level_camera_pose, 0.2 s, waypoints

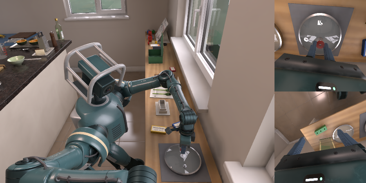R -4 582 220, 0 100 0, 21 0 98, 110. L 206 762 633, -1 100 0, 21 0 98, 25. Base. Camera 859, -2 54 84, 100 4 0
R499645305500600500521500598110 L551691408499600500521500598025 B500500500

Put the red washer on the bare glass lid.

L551692408499600500521500598014
